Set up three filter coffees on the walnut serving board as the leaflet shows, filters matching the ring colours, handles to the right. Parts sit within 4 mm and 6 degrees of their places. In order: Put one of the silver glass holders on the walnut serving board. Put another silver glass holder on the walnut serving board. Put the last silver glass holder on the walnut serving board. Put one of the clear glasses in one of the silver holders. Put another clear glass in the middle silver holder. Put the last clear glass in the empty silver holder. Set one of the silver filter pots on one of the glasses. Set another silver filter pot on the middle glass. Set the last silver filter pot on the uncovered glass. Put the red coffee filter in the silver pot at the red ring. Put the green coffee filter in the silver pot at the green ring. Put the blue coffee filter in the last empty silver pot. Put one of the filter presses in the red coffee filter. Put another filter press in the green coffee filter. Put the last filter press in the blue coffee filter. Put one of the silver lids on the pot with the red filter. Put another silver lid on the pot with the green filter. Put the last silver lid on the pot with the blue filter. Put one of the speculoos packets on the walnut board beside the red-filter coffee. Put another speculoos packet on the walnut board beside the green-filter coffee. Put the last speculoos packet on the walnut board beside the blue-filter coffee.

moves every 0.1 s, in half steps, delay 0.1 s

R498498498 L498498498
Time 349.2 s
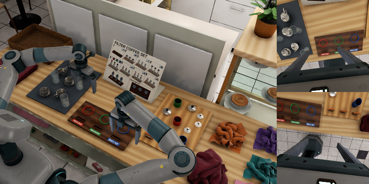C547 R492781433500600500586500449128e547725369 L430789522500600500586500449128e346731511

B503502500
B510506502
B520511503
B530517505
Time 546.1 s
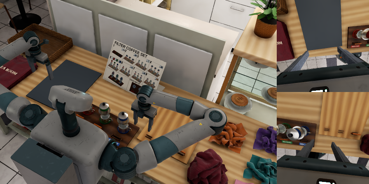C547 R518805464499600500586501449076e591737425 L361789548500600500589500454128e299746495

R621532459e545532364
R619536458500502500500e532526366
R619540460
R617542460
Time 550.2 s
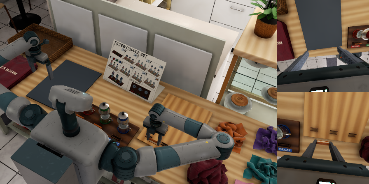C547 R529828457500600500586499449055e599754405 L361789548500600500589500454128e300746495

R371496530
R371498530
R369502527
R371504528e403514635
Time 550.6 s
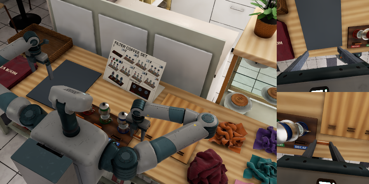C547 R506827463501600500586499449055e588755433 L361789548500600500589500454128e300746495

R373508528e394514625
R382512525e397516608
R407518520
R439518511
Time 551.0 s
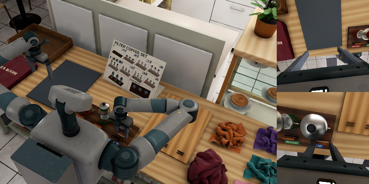C547 R484829468501600499586499449055e569757456 L361789548500600500589500454128e300746495

R471512505
R490506500
hold
hold
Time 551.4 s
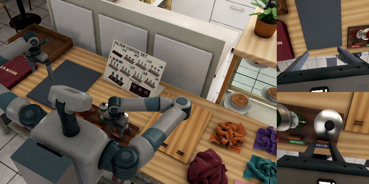C547 R478831469500600500586500449055e562760462 L361789548500600500589500454128e300746495

hold
R500506498
R501514496
R501520496
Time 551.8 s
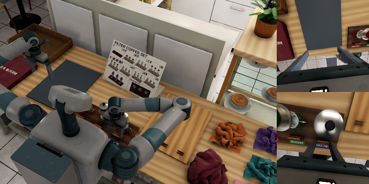C547 R478832469500600500586500449055e562760462 L361789548500600500589500454128e300746495

R501518496
R500512498
R500508498
hold
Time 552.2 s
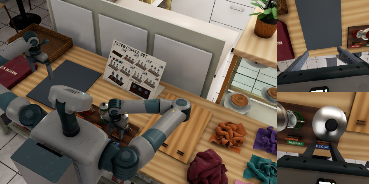C547 R478835469500600500586500449055e562763462 L361789548500600500589500454128e300746495

hold
hold
R500502498
R500506498
R500506498
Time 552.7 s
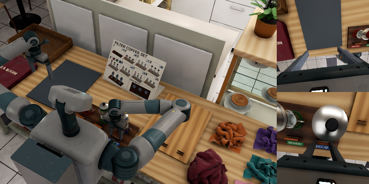C547 R478836469500600500586500449055e562764462 L361789548500600500589500454128e300746495

R500504498502500500515
hold
hold
hold
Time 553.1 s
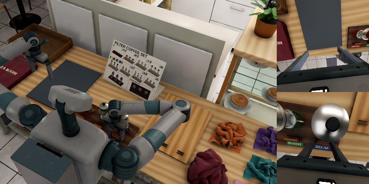C547 R478837469500600500586500449070e562764462 L361789548500600500589500454128e300746495

R501496496
R501484496
R502464498
R509432497
R517404497
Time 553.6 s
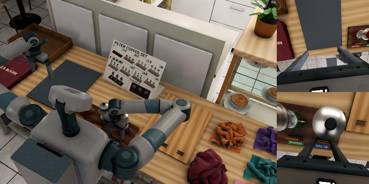C547 R478833469500600500586500449070e562763462 L361789548500600500589500454128e300746495

R532392493
R548392492
R565398489e555422445
R575404489e561428432
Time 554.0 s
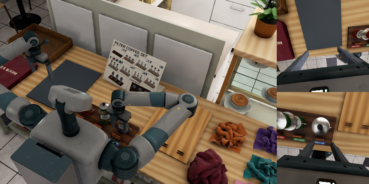C547 R484815469500600501586501449070e567750459 L361789548500600500589500454128e300746495

R584412487e567438419
R590420488498500500540
R596426487498500498540
R600432487498500498540
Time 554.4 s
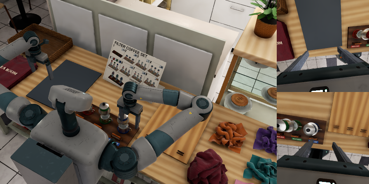C547 R499799467499600501586501449100e579738445 L361789548500600500589500454128e299746495

R604440486500500500517
R604452486500500500500
R586474487e539498418
R559494490
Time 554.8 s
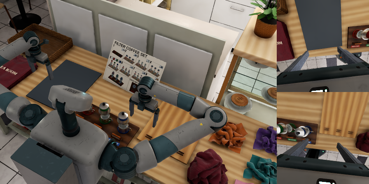C547 R517789465499600500586501450127e590734426 L361789548500600500589500454128e299746495

R531504495
hold
hold
hold
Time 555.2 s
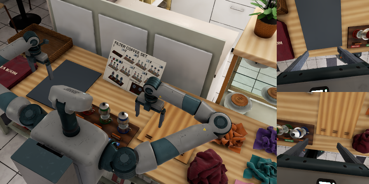C547 R523789465500600500586501450127e594735419 L361789548500600500589500454128e299746495

R501498496
hold
hold
hold
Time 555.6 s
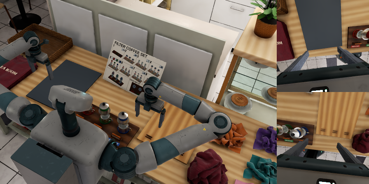C547 R523789464500600500586500450127e594735419 L361789548500600500589500454128e299746495

hold
hold
hold
hold
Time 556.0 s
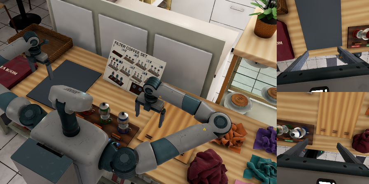C547 R523789465500600500586500450127e594735419 L361789548500600500589500454128e299746495

done
